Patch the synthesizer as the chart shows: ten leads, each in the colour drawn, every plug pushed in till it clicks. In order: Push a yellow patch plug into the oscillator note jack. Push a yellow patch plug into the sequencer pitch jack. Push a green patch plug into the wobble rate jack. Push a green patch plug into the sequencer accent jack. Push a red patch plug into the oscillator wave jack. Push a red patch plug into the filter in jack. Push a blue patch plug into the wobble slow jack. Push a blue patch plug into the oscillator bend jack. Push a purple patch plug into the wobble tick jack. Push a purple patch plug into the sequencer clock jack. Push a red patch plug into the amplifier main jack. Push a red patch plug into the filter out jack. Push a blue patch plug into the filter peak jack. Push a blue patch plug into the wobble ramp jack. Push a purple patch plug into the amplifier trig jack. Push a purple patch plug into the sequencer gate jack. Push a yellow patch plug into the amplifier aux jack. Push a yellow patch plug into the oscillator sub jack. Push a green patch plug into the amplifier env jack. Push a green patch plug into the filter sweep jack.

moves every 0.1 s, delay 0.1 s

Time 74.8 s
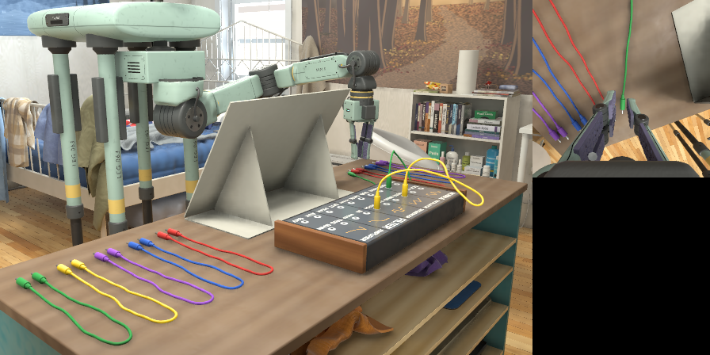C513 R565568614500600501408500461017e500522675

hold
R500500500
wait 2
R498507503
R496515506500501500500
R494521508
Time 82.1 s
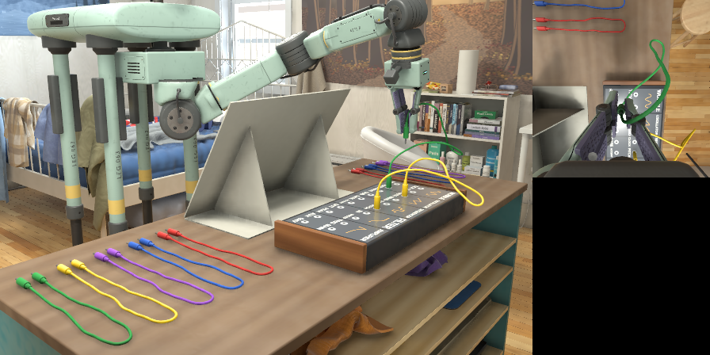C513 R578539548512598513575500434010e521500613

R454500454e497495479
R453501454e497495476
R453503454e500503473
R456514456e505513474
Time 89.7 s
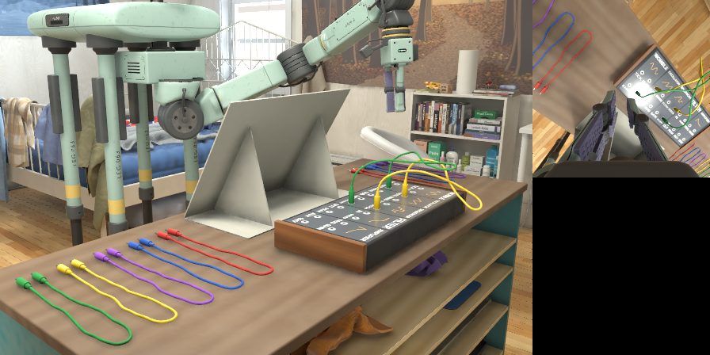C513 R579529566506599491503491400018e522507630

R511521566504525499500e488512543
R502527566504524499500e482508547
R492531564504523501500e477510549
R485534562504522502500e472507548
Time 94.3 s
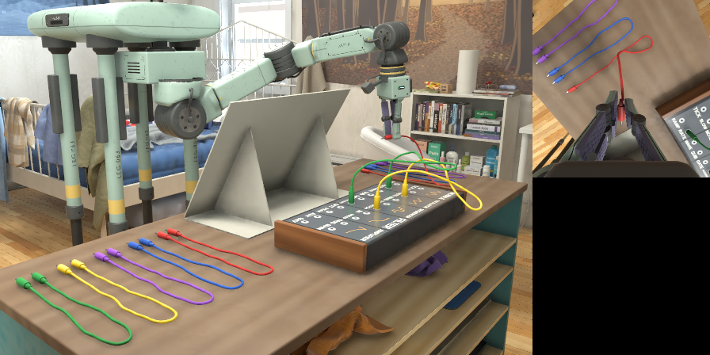C513 R585550591510599506533503406011e514505647

R528495443501468495500e520501430
R521497456501476496500
R516498468500483497500
R509500484500491498500
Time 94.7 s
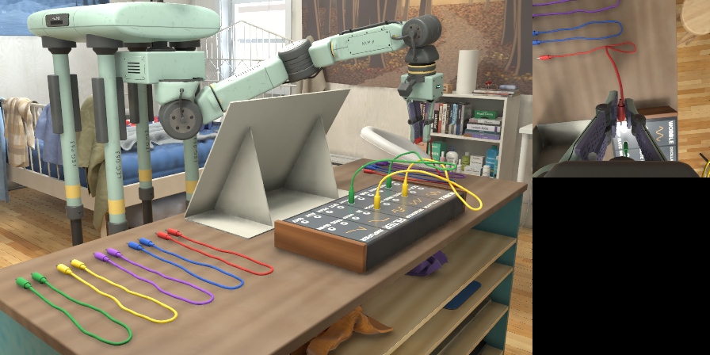C513 R596548568510599512569501428011e523505619

R504501495500497498500
hold
hold
R500500500
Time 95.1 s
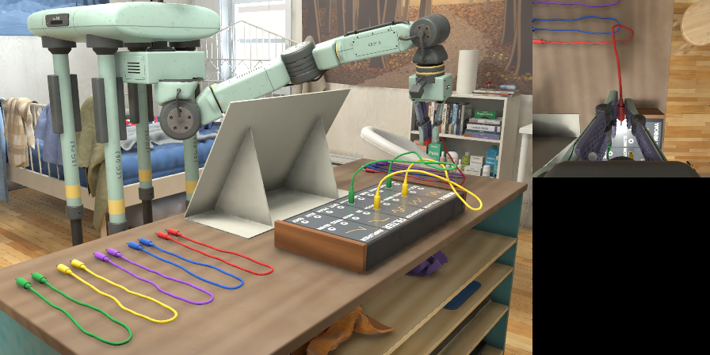C513 R598548564512598513575500434011e524506613

hold
hold
R499512498
R499526496
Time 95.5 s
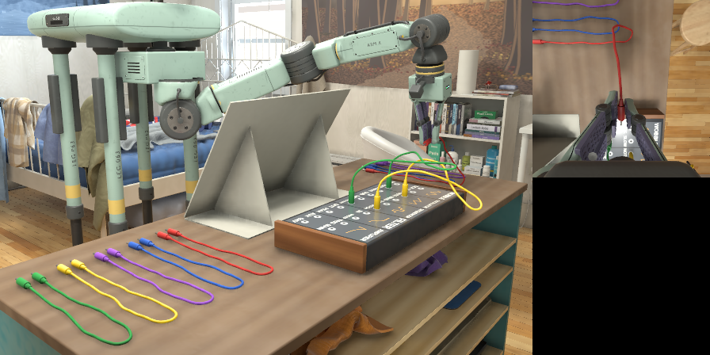C513 R598548564512598513575500434011e524506613

R499543494e506516507
R498550493e507518507
R497546494e506517507
R497534496e505513505
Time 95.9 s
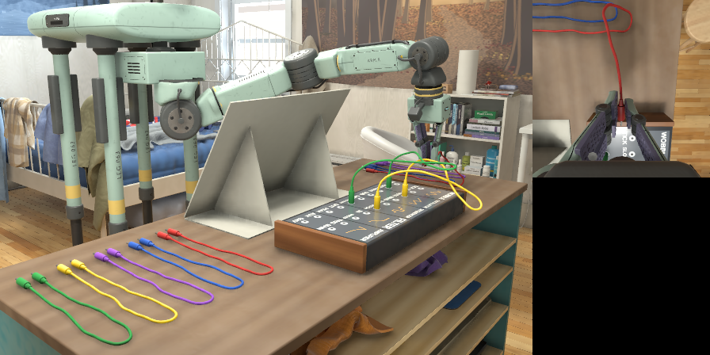C513 R598562562512598513575500434011e526512616

R497517496
R496505495
R496497495
R497494497
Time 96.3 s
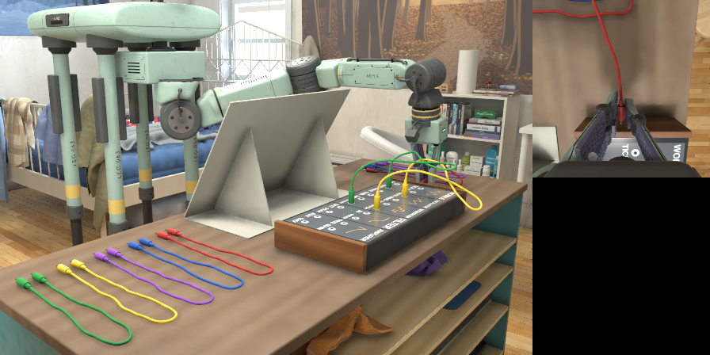C513 R596572560512598513575500434011e527515617

R497492496
R496490495
R495490494
R495491494
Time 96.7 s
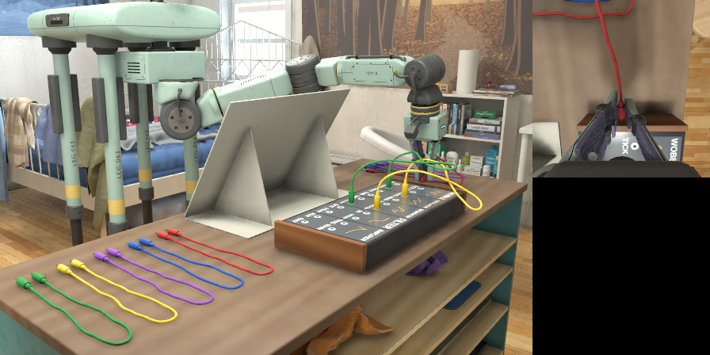C513 R595569559512598513575500434011e526514617

R494493493
R494494493
R494495492
R494497493500500501494
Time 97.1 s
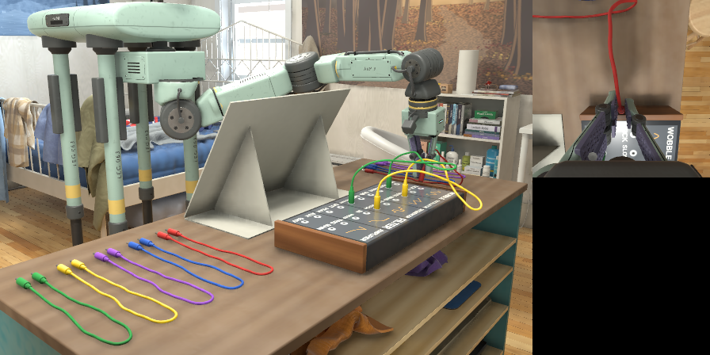C513 R593566556512598513575500434011e526512616

R496499495500500501494
R498499498500500500494
hold
hold
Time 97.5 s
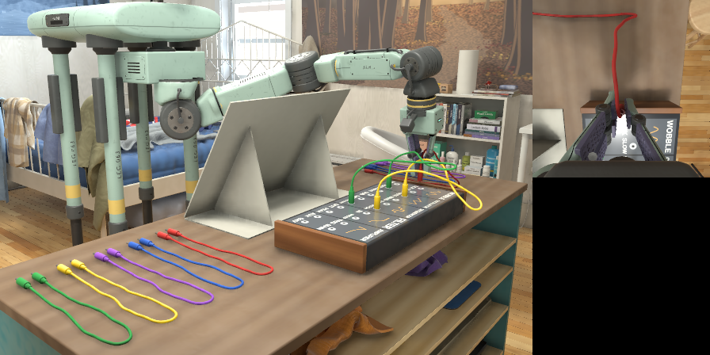C513 R592565555512598513575500434011e526512615

hold
R500498500
R500490500
R500479500e496489496
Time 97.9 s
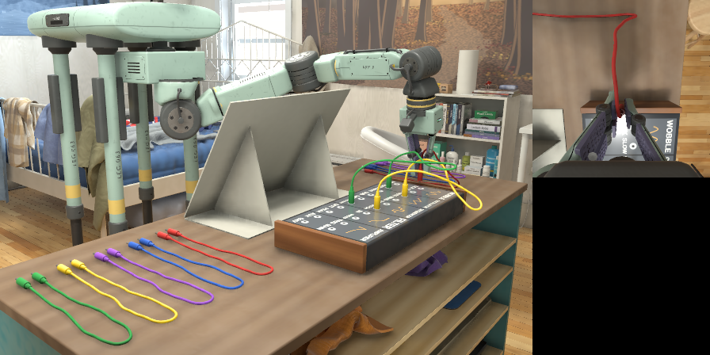C513 R592565555512598513575500434010e526512615

R500463501e494483492
R499452500e492479488
R489448493e491478487
R477454485e490478489
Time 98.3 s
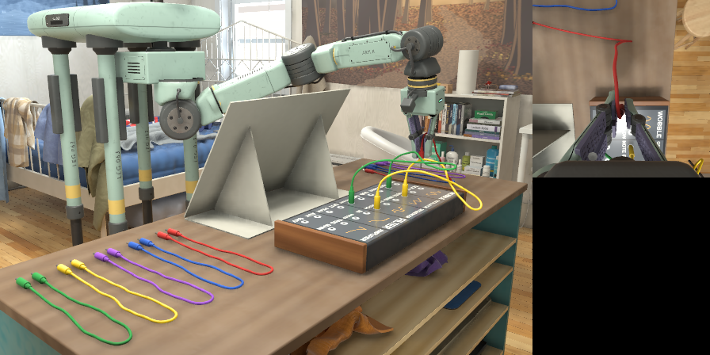C513 R591551555512598513575500434010e524506612

R462469475e490480494
R452490469e494488499
R451512468e503505503
R457528472
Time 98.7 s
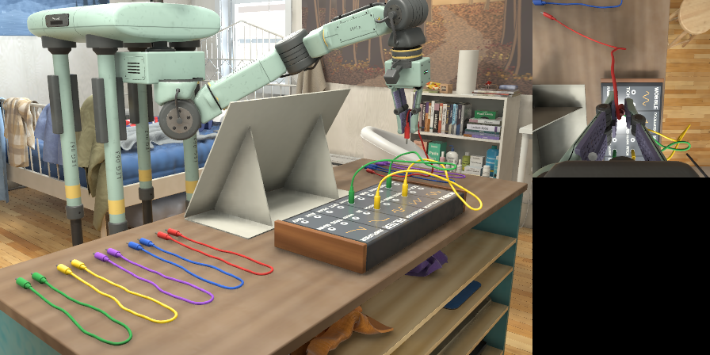C513 R578539546513598513575499434010e520498610

R472541481
R485547490
R495542496e507517506
R499529499e504510505
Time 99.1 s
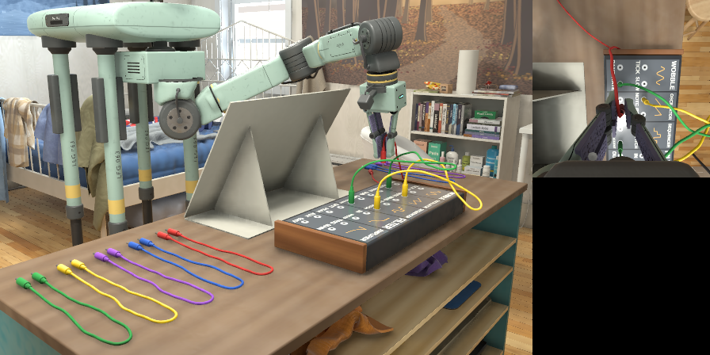C513 R565553537512598514575500434010e523505612

R499514500
hold
hold
hold
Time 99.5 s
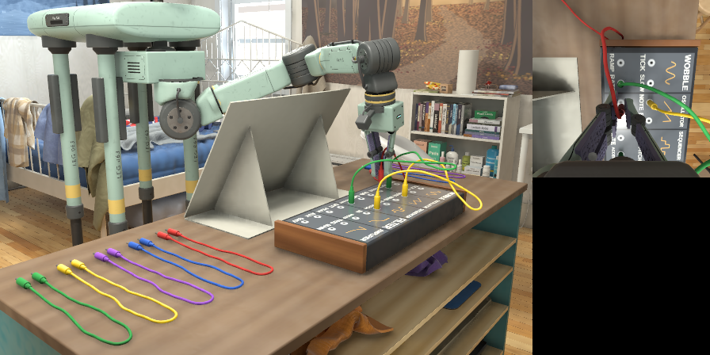C513 R564561537512598513575500434010e524508613

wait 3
R500502501
R500505501
R500507501
R500508501
